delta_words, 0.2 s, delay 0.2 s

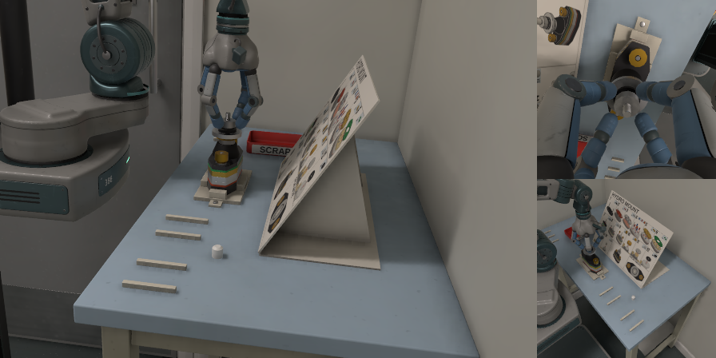R -57 284 1024, 0 100 0, -83 0 55, 39, tips 0 -29 158, 29 0 158, 0 28 158, -29 0 158. Base. Camera 430, 3 37 93, 100 -7 0

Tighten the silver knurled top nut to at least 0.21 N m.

R right 0 ccw 3 close 1t500500500i499500500m500500500r500500500 B500500500
